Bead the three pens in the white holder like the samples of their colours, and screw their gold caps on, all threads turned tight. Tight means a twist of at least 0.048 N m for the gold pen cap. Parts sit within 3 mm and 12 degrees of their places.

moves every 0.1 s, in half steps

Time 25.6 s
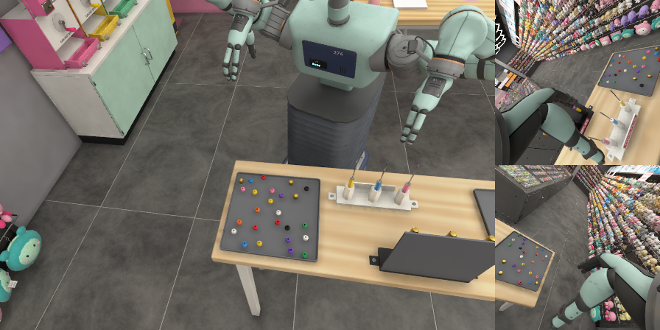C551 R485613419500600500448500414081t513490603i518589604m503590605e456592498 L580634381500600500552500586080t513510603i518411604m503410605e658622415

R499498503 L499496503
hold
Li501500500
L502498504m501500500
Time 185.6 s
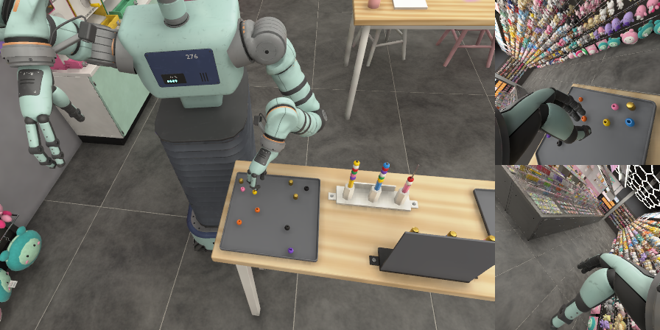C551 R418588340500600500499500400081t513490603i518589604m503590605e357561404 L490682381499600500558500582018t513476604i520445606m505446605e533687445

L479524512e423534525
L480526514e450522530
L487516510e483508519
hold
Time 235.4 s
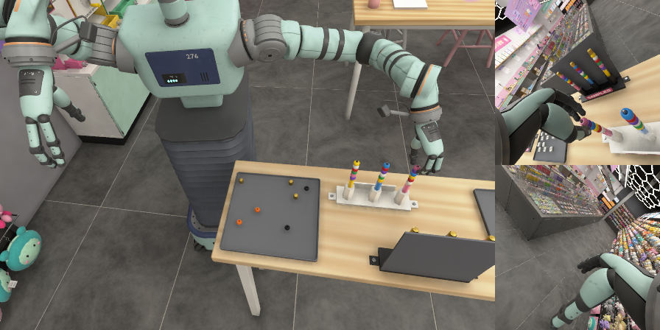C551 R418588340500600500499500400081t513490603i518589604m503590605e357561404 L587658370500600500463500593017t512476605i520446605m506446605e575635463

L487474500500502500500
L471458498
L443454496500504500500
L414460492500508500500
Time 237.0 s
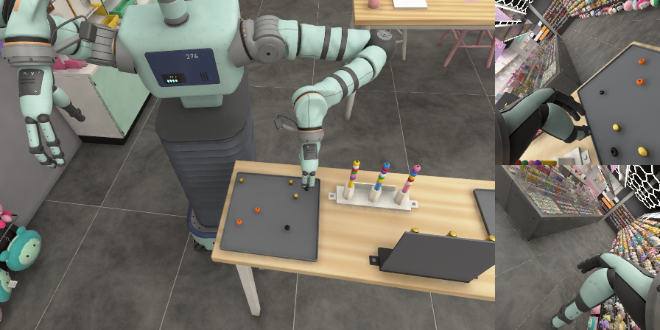C551 R418588340500600500499500400081t513490603i518589604m503590605e357561404 L521677376501600500497500600018t512476605i520446605m506445605e576627450

L459562515499508503500
L476544509
L487522506500502500500
hold
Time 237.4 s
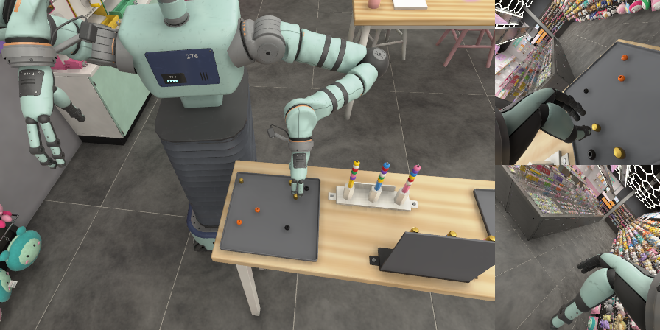C551 R418588340500600500499500400081t513490603i518589604m503590605e357561404 L516686378500600500500500600018t512476605i520446605m506445605e574639449

hold
hold
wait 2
L501498502
hold
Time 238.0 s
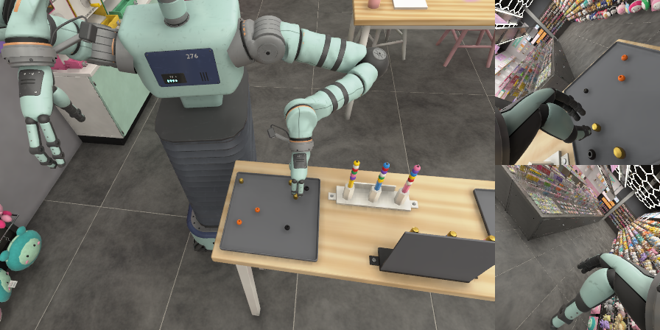C551 R418588340500600500499500400081t513490603i518589604m503590605e357561404 L516686378500600500500500600018t512476605i520446605m506445605e574639449

L501496502
hold
hold
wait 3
L499520503500496500500
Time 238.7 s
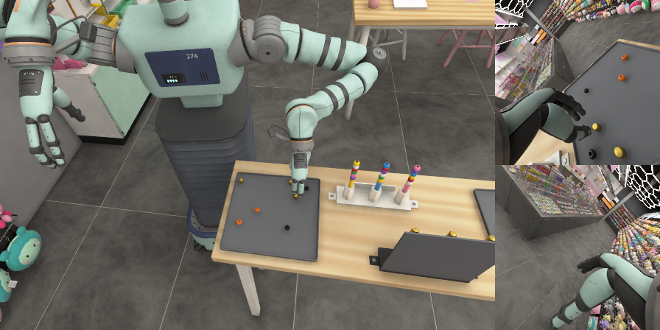C551 R418588340500600500499500400081t513490603i518589604m503590605e357561404 L516686378500600500500500600018t512476605i520446605m506445605e574638449

L497542504500490500500
L497542504500488500500
L496530502500490500500t500495500i500503500m500502500
L498518501500494500500t500493500i500505500m500505500
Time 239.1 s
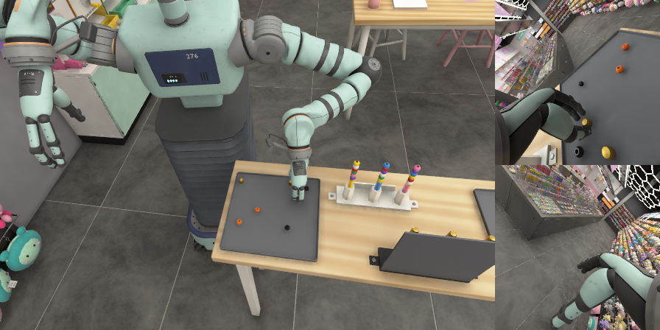C551 R418588340500600500499500400081t513490603i518589604m503590605e357561404 L516695378500600500492500600017t512476605i520446605m506446605e571647451

L499510503
Lt500494500i500505500m500505500
Lt500499500i499501500
Lt501495498i499502499m500502499
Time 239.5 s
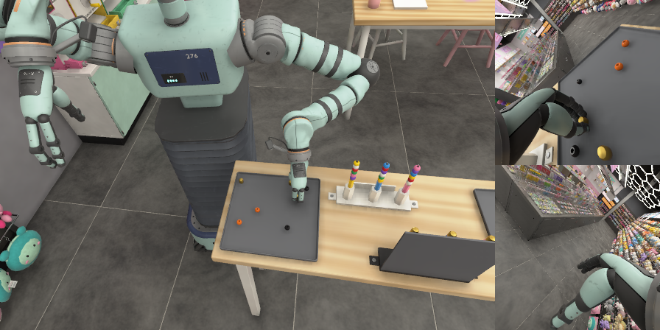C551 R418588340500600500499500400081t513490603i518589604m503590605e357561404 L516696378500600500492500600008t512471605i521450606m506450606e570648451

Li499502499
hold
L498492501
L498484501
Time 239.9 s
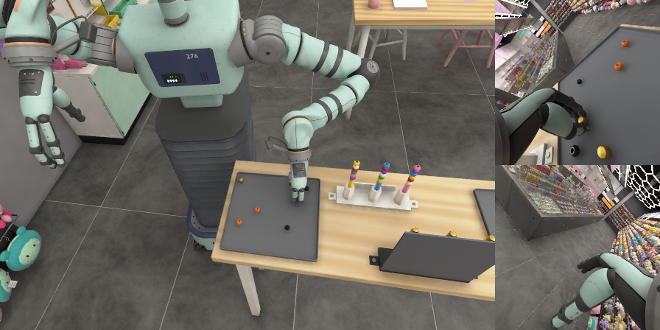C551 R418588340500600500499500400081t513490603i518589604m503590605e357561404 L516696378500600500492500600008t513470604i520450605m506450605e570648451

L502468499
L506452495
L518434487500498500500
L532420478500496500500
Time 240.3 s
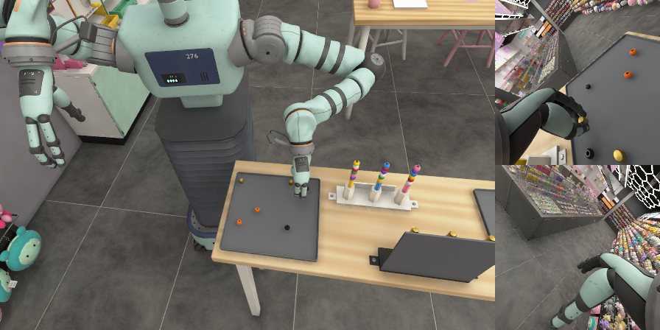C551 R418588340500600500499500400081t513490603i518589604m503590605e357561404 L519687376500600500491500600008t513470604i520450606m506450605e573640449

L543416475500496500500
L551414476499496498500
L555414481499496498500e510432517
L558416488500494500500e507460528
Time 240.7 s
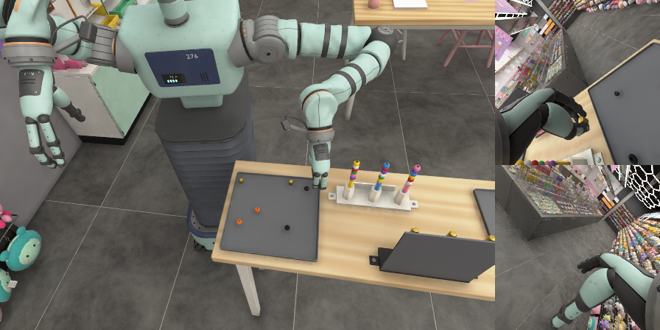C551 R418588340500600500499500400081t513490603i518589604m503590605e357562404 L530668370500600500488500599008t513470604i520450606m506450605e576623450

L562420500e504484536
L566422509499496498500e502504537
L568430521499496498500e499522536
L565442529499496498500t499496499e497524535
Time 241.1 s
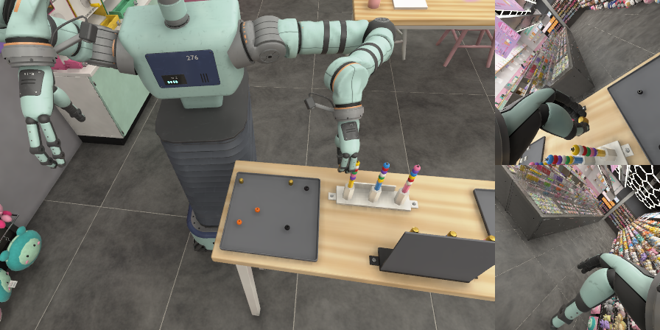C551 R418588340500600500499500400081t513490603i518589604m503590605e357562404 L544652372499600500485500599008t513470604i520450606m506450605e576623458

L552462531
L539482526
L520494515
L505496506
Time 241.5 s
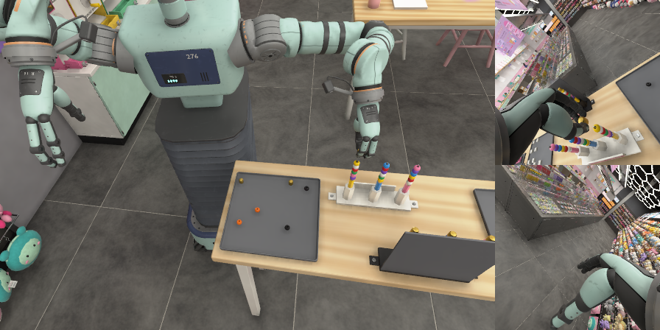C551 R418588341500600500499500400081t513490603i518589604m503590605e356562404 L553647376500600500484500599008t512470604i520450605m506449605e576628464

hold
hold
hold
hold
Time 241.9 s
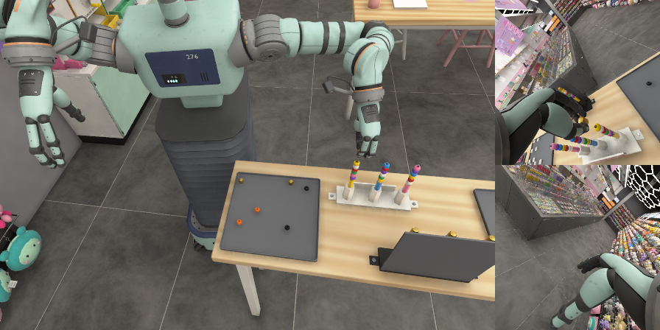C551 R418588340500600500499500400081t513490603i518589604m503590605e357561404 L553647376500600500484500599008t512470604i520450605m506449605e576628465

hold
L496498502
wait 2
L497496504
Lt501496499
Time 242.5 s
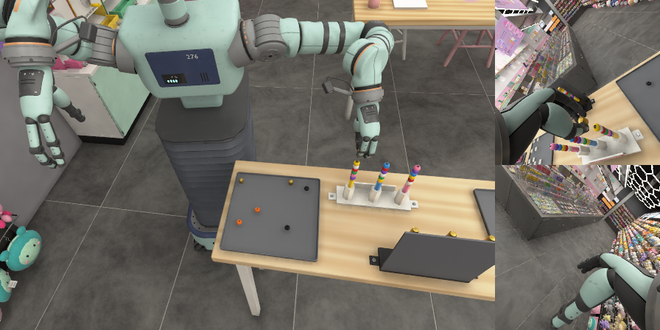C551 R418588340500600500499500400081t513490603i518589604m503590605e357561404 L553647376500600500484500599008t512470604i520450605m506449605e576628465

hold
hold
hold
hold
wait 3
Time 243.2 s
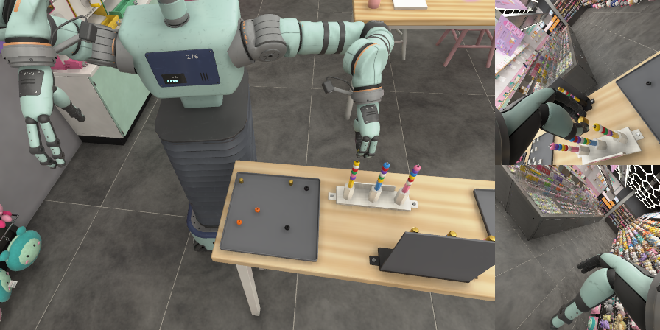C551 R418588340500600500499500400081t513490603i518589604m503590605e357561404 L553647376500600500484500599008t512470604i520450605m506450605e576628465

L497504504
L497514504
L497516504
L499514503
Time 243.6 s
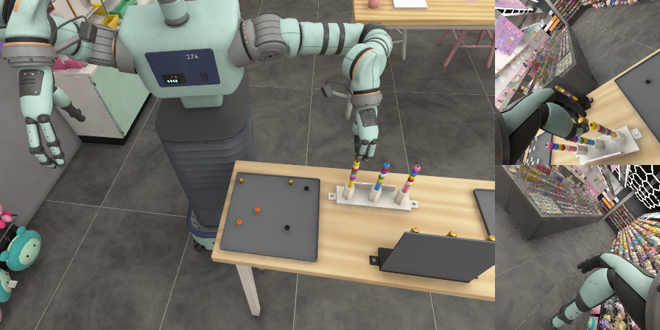C551 R418588340500600500499500400081t513490603i518589604m503590605e357561404 L553650377500600500484500599008t512470604i520450605m506450605e575629465

L498510501
L498506501
L497504504
L497504504
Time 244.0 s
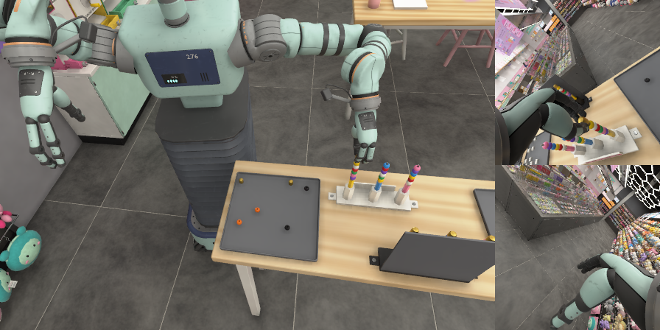C551 R418588340500600500499500400081t513490603i518589604m503590605e357561404 L553653377500600500484500599008t512470604i520450605m506450605e575631466

hold
L499500503
hold
hold
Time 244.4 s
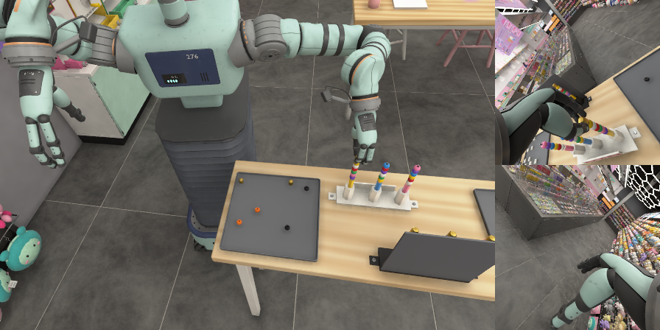C551 R418588340500600500499500400081t513490603i518589604m503590605e357561404 L553654377500600500484500599008t512471604i520450605m506450605e575631466

hold
L498496501500540500500t501492498i499504499m499504498
L500496500500582500500t502488496i499506498m499506497e492540488
L503496501500598500500t502487495i499507497m499507497
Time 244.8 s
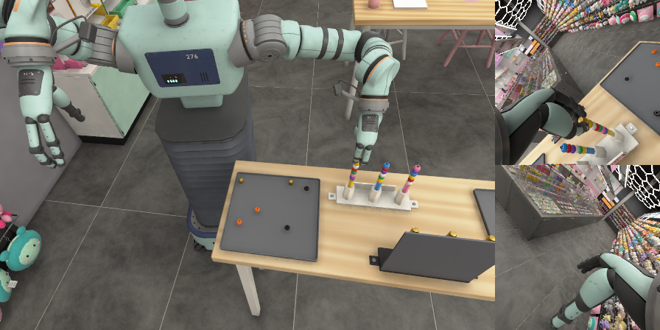C551 R418588340500600500499500400081t513490603i518589604m503590605e357562404 L553654377500600500523500597006t513470604i520450605m505450605e574636466

L501496502500600500500e499516461
L498494501500598500500
L498494501500598500500t500488496m500505498
L498494501500600500500e506472438
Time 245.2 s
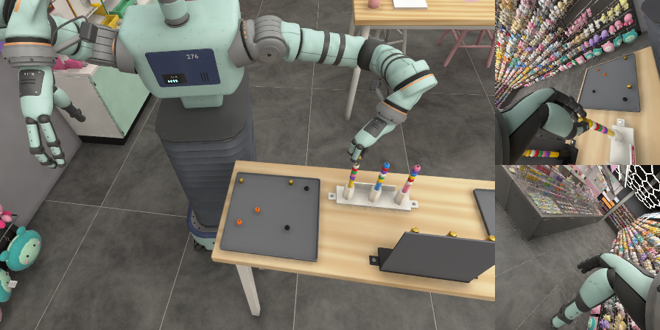C551 R418588340500600500499500400081t513490603i518589604m503590605e356561404 L553654376500600501583500555006t513469604i521451605m505451604e575636456

L496494502498584501500t500491497i499505498m500504498
L496496502498512501500t500497499i500502499m500501499
L497498504500436500500t500501500i500499500m500499500
L497496508501402497500t500501500i500498500m500499500e495528560
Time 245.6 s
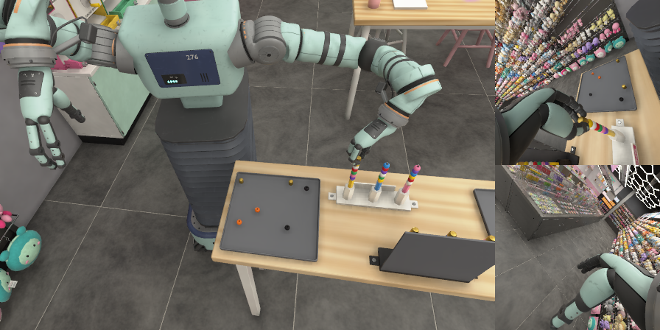C551 R418588340500600500499500400081t513490603i518589604m503590605e356561404 L553654376500600501579500561008t513471604i521450605m505450605e575635454

L496494506499396498500t500502500i500498500m500498500
L496496502498396501500t501502500i500497500m500498500
L496496502500394500500t501502500m500498500e501482539
L496496502500396500500
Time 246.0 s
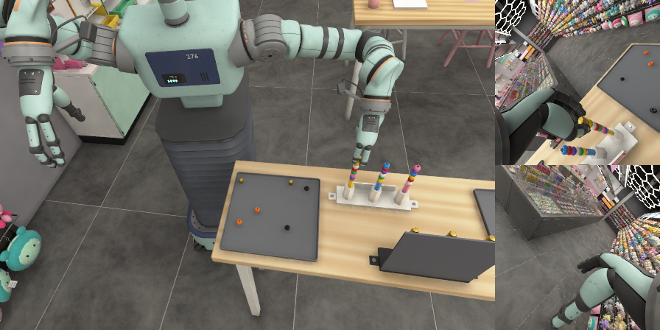C551 R418588340500600500499500400081t513490603i518589604m503590605e356562404 L553654377500600501511499599013t514473604i521447605m505447605e574635465

L496496502500396500500t500502500
L496496502500396500500i499499500m500499500e511414473
L496496500497394499500t499502500
L497496499497394499500m501499500
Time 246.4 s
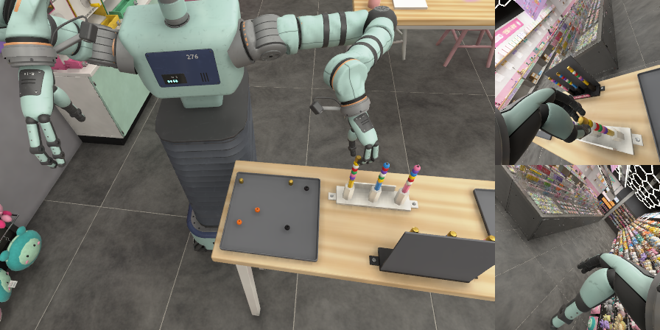C551 R418588340500600500499500400081t513490603i518589604m503590605e357562404 L553654377500600501437500578016t513475604i520446605m505446605e576617461

L498496501500394500500t499497500i500501500m501502500
L498496501500394500500t500495500i500503500m501504500
L496494500497402499500
L496494502497440499500t500495500i500504500m500504500
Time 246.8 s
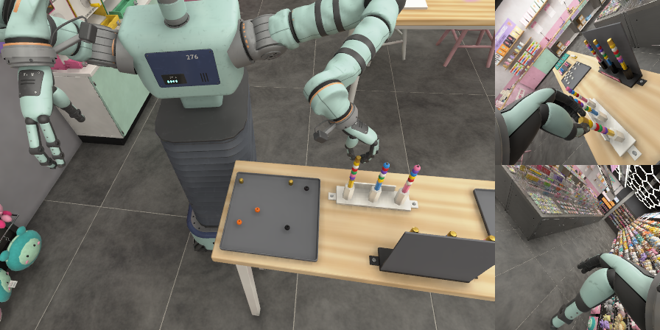C551 R418588340500600500499500400081t513490603i518589604m503590605e357562404 L552654376500600500402500521010t513472605i520448605m506449605e569591442

L499494503500478500500t500501500i500504500m500499500
Lt500501500
L499496503498508501500t501495498i499500500m499502499
L497496504498546501500t501489497i499501499m499505499
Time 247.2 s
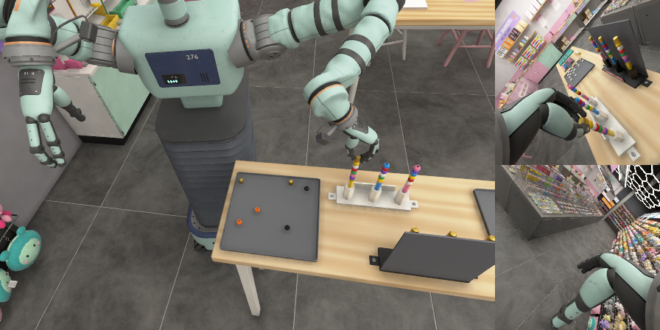C551 R418588340500600500499500400081t513490603i518589604m503590605e357561404 L552654376500600500402500519009t513471604i520450605m505449605e568589440

L497496504500584500500t501491498i499500499m500504499
L500496504500600500500i500502499m500503499
L500496504500604500500t500493498i499504499m500504499e528628588
L500498504500606500500t500492497i499505498m500504498
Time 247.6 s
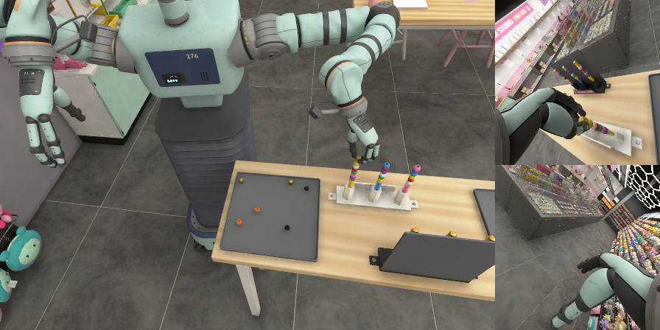C551 R418588341500600500499500400081t513490603i518589604m503590605e356561404 L553654376499600501433499574007t514469604i520449605m505450605e576612458

L499498503499606498500t500491497m500505498
L499498503499604498500t500489496i499506498
L498498501500604500500t500488496m500505498
L500498500500606500500
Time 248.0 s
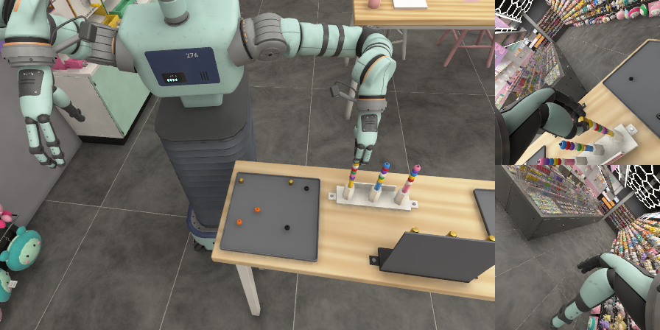C551 R418588340500600500499500400081t513490603i518589604m503590605e356561404 L553654377499600501516499599006t514469604i520449605m506450605e575633466

L501496502500606500500t499488496e499526470
L501496502499606498500
L498498501497606499500
L498496501500606500500
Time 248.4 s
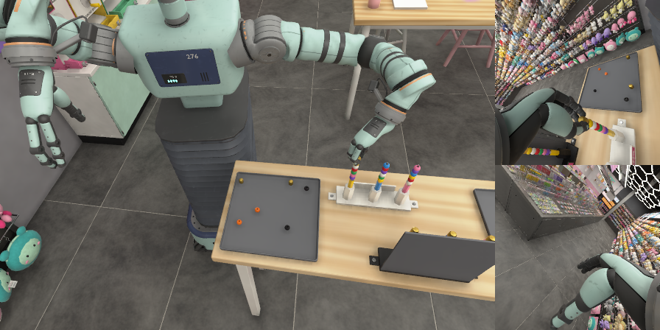C551 R418588340500600500499500400081t513490603i518589604m503590605e356561404 L553654376500600500576500565006t513469604i520449605m506450605e575635457

L499496503500590500500t500491497i500504499m499504498e504468434
L497496504500516500500t500497499i500501499m500502499
L495496504500438500500t500501500i500499500m500499500
L496496506499402498500t500501500
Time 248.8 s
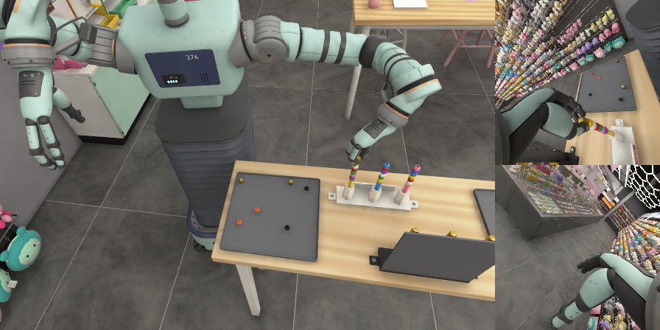C551 R418588340500600500499500400081t513490603i518589604m503590605e356561404 L553654376500600501579500561009t513470604i520448605m505449605e575633455

L498494505499394498500t500502500i500498500m500498500e494518558
L497496504500394500500t501502500i500497500m500497500
L496496502498396501500t501503500
L496496500500396500500t500502500e506462522
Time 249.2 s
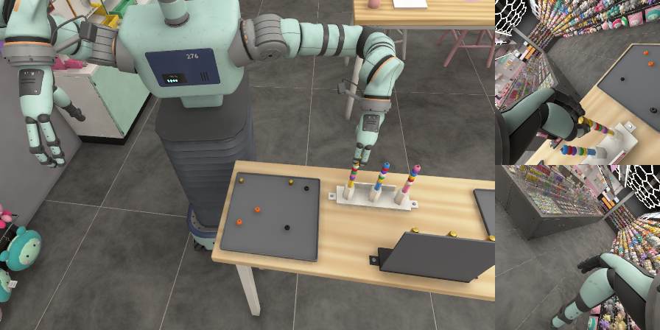C551 R418588340500600500499500400081t513490603i518589604m503590605e356561404 L553654377500600501511499599014t513473604i520446605m506446605e575632467

L496496502500396500500t500503500i500501500
L496496502499396498500i500501500
L496496502497396499500
L496496500498394501500
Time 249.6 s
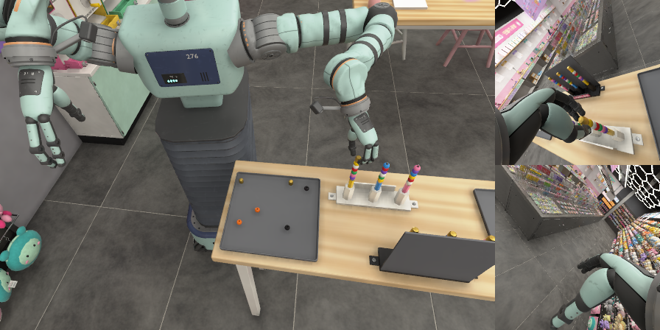C551 R418588340500600500499500400081t513490603i518589604m503590605e357561404 L553654377500600501437499578016t513475604i520446605m506446605e576615462

L497496499498394501500t500497500i500501500m500503500
L497496499500394500500t500495500i500503500m500505500
L497494499500402500500
L496494502499438498500t499495500i500503500m500505500
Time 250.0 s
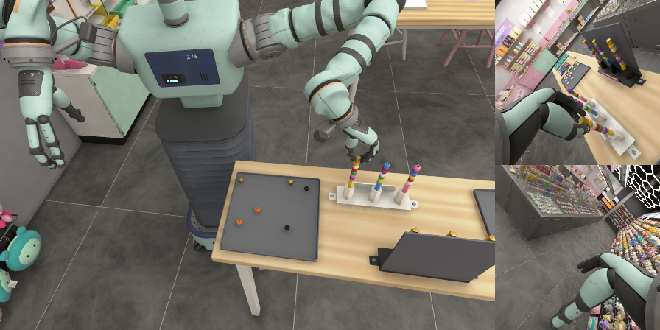C551 R418589340500600500499500400081t513490603i518589604m503590605e357561404 L552654376500600501402499522010t513472605i520448605m506450605e569591442

Lt499500500i500504501m500501500
L500494504
Lt501495499i500500499m500503499
Lt501489497i499501498m499505498
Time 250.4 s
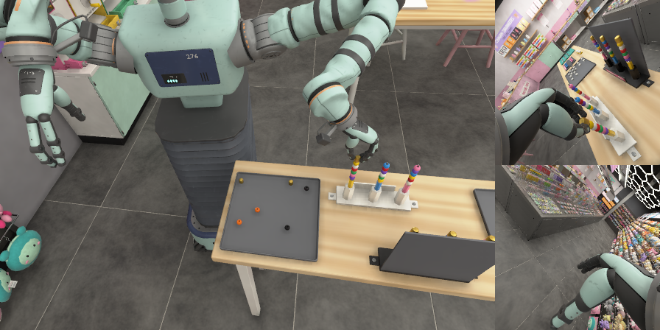C551 R418588341500600500499500400081t513490603i518589604m503590605e357561404 L553654376500600500401500512008t512472605i520450605m506451606e568588440

Lt502487496i499501498
Li499504499m500506498
L498496501t501491497
L498496501
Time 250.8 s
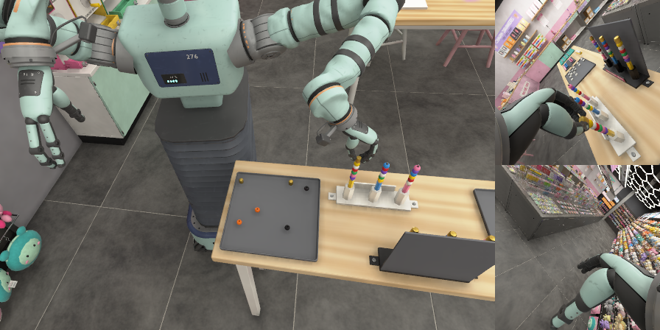C551 R418588340500600500499500400081t513490603i518589604m503590605e357561404 L552654376500600500401500512006t513469604i520449605m506451606e567588439

Li499505498
hold
hold
L497496504500544500500t500490497m499506497
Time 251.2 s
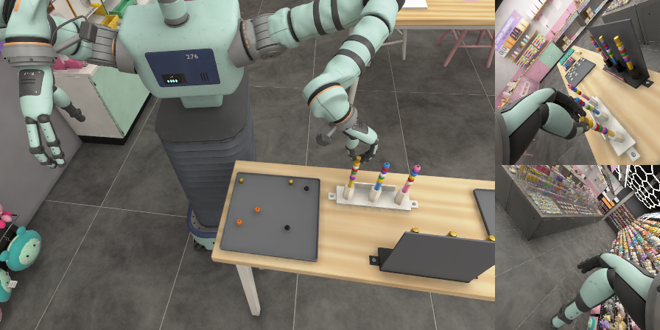C551 R418588340500600500499500400081t513490603i518589604m503590605e357561404 L552654376500600500401500512006t513470604i520450605m506451606e567588439

L498496505499588503500
L501496506498602501500t500489496i499505498
L501498506500604500500t500488496i499506498
L499498503500604500500t501487495i499507498m500506497e511614574
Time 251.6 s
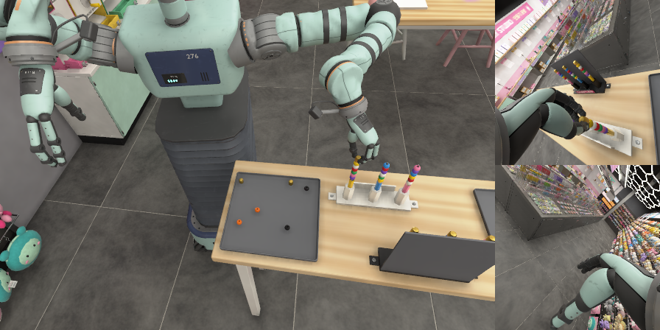C551 R418588341500600500499500400081t513490603i518589604m503590605e357561404 L553654377499600501433499575006t513469604i520449605m505452605e576611458

L498496501499606498500
L499498503499606498500
L499498503500606500500t500488496
L499498503500606500500e495546489
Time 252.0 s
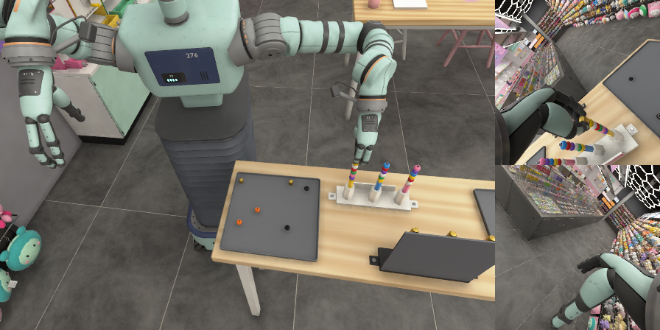C551 R418588340500600500499500400081t513490603i518589604m503590605e356561404 L553654376500600501517499599006t514469604i520449605m506452605e575629467

L501498502499606498500
L501496502499606498500e503508450
L498496501500606500500
L498496501500604500500
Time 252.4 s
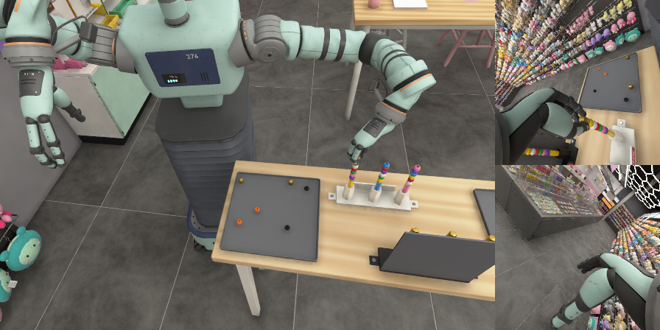C551 R418588340500600500499500400081t513490603i518589604m503590605e356561404 L553654376500600501582500557006t514469604i520450605m506452605e575632458

L499496503500590500500t499490497i499505498m500504498
L497496504500516500500t500497499i500502499m500501499
L497496504500436500500t500501500i500499500m500499500e498522543
L497494508499402498500t500501500i500498500m500499500
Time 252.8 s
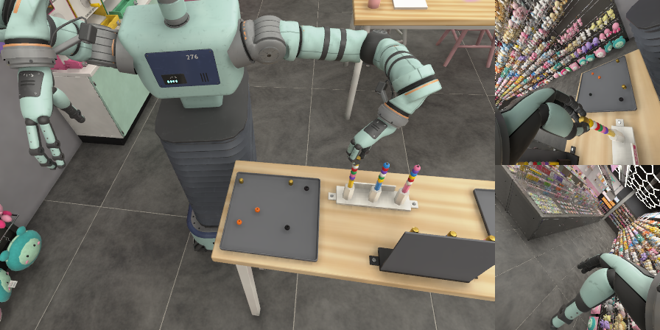C551 R418589340500600500499500400081t513490603i518589604m503590605e356561404 L553654376500600501579500561008t513471605i521449605m506451605e576630456

L496494506499396498500t500502500i500498500m500498500e495516560
L496496502500394500500t501502500i500497500m500498500
L496496502498396501500t501503500i500497500m500497500
L496496502497396499500i500498500e501466517
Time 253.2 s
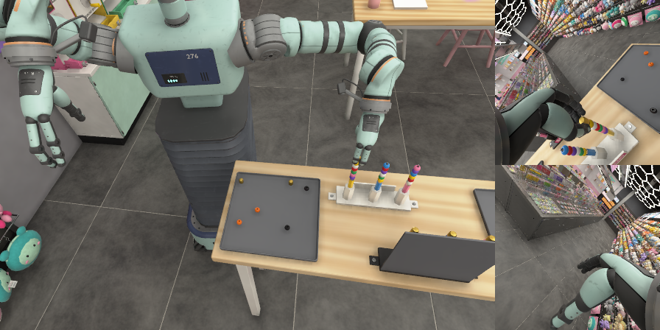C551 R418588340500600500499500400081t513490603i518589604m503590605e356561404 L553654377500600501511499599014t514473605i521446605m506448605e575629467

L496496502500396500500t500502500i500501500m500497500
L496496502500396500500i500501500
L496496500500394500500t499501500
L496496500498394501500i499500500
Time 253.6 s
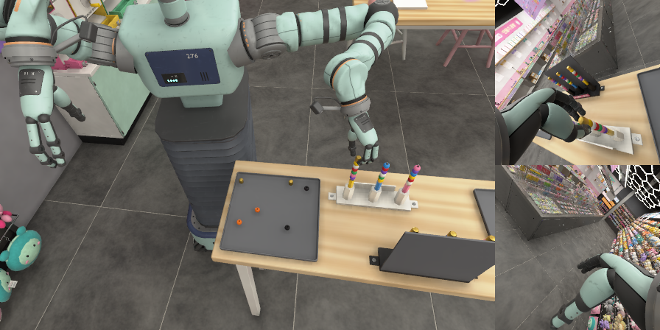C551 R418588340500600500499500400081t513490603i518589604m503590605e357561404 L552654377499600501437499578016t513475605i521446605m506446605e576612461

L497496499497394499500t499497500i499501501m500503500
L497496499500394500500t500495500i499504501m500505500
L498494501500402500500t500495500i500504500
L496494502499438498500t500495500i500506500m500505500
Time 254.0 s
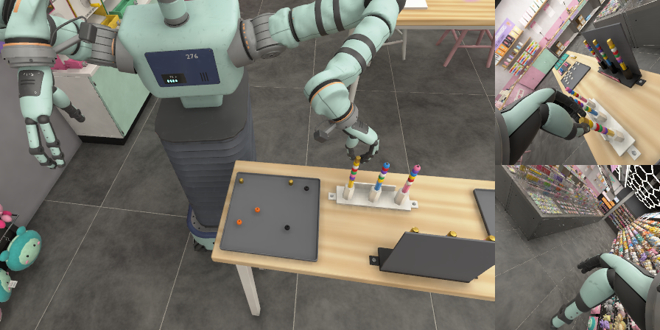C551 R418589340500600500499500400081t513490603i518589604m503590605e357561404 L552654376500600500401500516010t513472605i520449606m506450606e569591442

Lt500499500i500507500m500501500
Lt501495498i500503499m499502499
L500496504500506500500t501489496i499504497m499504497
L499498503501544502500t502486495i499504497m499505497
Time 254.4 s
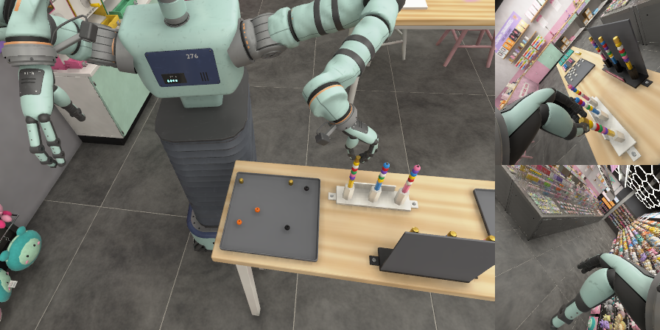C551 R418588341500600500499500400081t513490603i518589604m503590605e356561404 L552654376500600500401500514007t512471605i520451606m505451605e568589440

L499496503501584502500t501490497m500504498
L500496504498602501500t501490497i499506498
L501496506498604501500t501489497i498507498m500505499e527606594
L500496504498604501500t501488496m500505498
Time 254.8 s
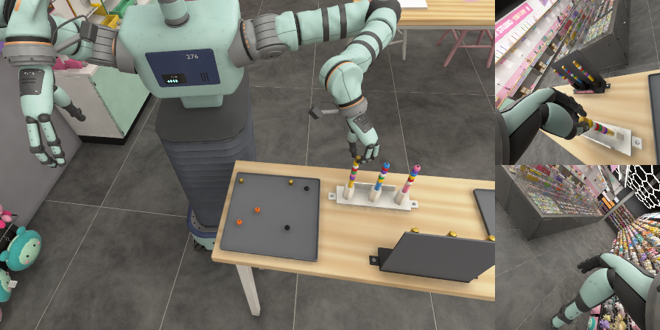C551 R418588341500600500499500400081t513490603i518589604m503590605e357561404 L553654377499600501441499581006t513470604i520450605m505451605e576608459

L499496503499604498500t501487496i498508498m500506498
L498496501499606498500t501487495
L499498503500606500500e493572514
L499498503500606500500
